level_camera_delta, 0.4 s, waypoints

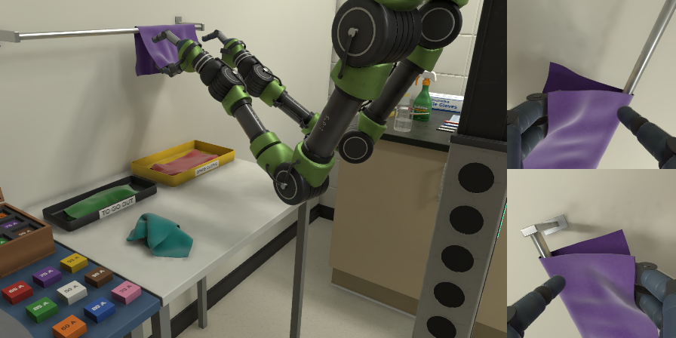R -155 155 1417, -82 0 57, -15 97 -21, 54, tips 0 -36 145, 12 35 147, -12 34 147. L -265 146 1256, -83 0 56, -15 -97 -21, 53, tips 0 36 145, 12 -34 147, -12 -34 146. Base. Camera 549, 1 37 93, 100 -2 0

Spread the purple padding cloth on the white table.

R499505499500500500485t500512498i500490499m500490499 L500505501500500501483t500486498i500511499m500511499 B499500500
